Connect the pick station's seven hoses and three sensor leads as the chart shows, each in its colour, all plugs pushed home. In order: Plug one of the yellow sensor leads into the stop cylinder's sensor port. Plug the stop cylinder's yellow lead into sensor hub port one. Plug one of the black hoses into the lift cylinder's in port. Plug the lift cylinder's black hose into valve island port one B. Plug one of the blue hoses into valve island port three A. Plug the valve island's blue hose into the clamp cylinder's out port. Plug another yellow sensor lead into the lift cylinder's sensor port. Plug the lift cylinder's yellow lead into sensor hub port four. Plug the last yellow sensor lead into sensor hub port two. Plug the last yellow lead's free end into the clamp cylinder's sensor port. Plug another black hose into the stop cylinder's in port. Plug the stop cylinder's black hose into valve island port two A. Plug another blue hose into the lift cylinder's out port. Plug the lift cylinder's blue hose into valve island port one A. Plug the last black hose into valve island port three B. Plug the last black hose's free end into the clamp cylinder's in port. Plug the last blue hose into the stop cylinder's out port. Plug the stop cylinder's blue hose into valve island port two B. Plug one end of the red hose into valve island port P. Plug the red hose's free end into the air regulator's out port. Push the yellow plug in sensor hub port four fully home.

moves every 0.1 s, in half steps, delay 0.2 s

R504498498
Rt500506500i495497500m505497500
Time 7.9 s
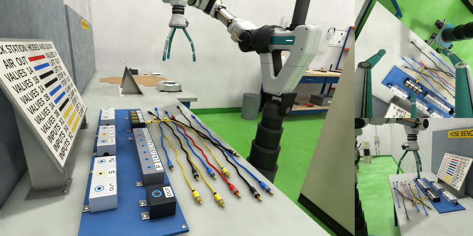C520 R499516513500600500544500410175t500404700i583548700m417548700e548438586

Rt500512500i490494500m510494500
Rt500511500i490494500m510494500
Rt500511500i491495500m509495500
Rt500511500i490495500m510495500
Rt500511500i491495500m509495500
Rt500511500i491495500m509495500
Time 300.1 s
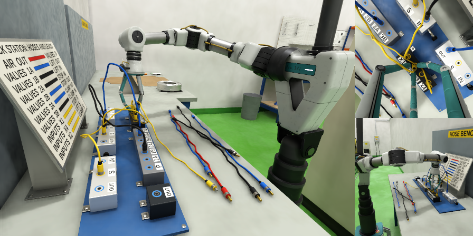C520 R458568450502599489437510577021t500483699i515508699m485508699e521488519

hold
hold
hold
R504498502486500497500t500496500i503502500m497502500
R504498506472500496500
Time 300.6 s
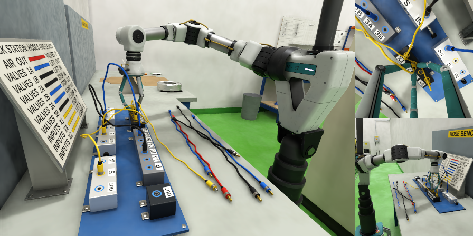C520 R458568450500600500437500578021t500483699i515508699m485509699e519484514

R503502512454500494500
R503502518442500493500
R503502518434500490500
R503504518430500490500
R503506518430500490500
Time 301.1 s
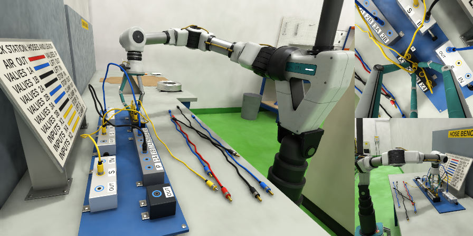C520 R459568450503598480437517576028t500479699i518510700m482510699e523491524

R503510516428500490500e543574558
R501514516428500490500
R499516514430500492500
R499516512436500493500
R499514510446500495500
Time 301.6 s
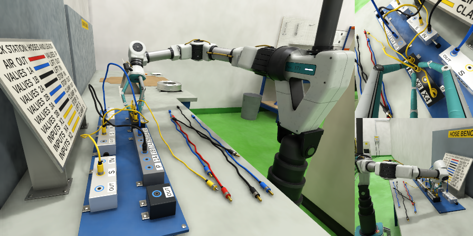C520 R459569450510577437439554558028t500479699i518510700m482510699e532506538

R502510506458500496500
R502508502470500496500
R502502500480502497500
hold
R504500498496500500500
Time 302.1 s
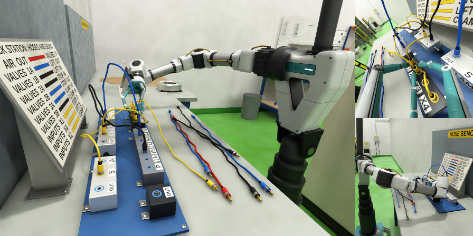C520 R459570451512550414442573535028t500479699i518510700m482510699e535516541

hold
hold
hold
Rt500505500i496497500m503499501
hold
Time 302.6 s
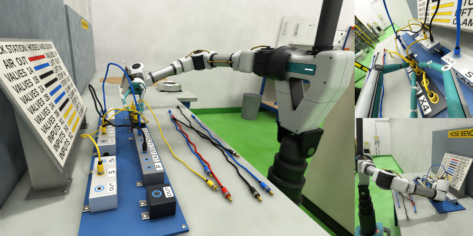C520 R459570451513546412442575531027t500479699i518510700m483509699e535518541

Rt500505500i496498500m504498500
Rt500505500i495498500m505497500
Rt500505500i495498500m505497500
Rt500505500i500500499m501500500
Rt500505500i500501499
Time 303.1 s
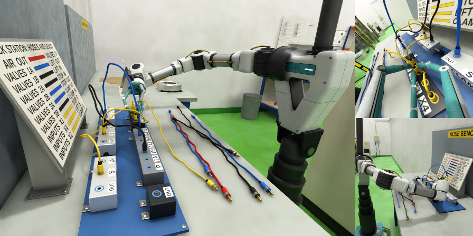C520 R459570451513546412442575531017t500486699i514508700m487507700e535518540

Rt500501500i497499499m504498499
Rt500505498i488493497m512493496
Rt500511495i481488493m520489492
R502496498t500513495i480488492m520491492
Rt500510496i483490493m514498495
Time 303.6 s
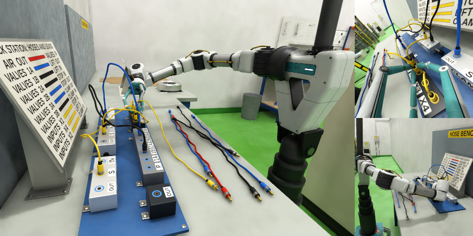C520 R459570451513546412442575531010t500491699i513507700m490504699e535518541

Rm512501496
Ri483488492m513501496
Ri483488493
hold
Ri483487493m514502496
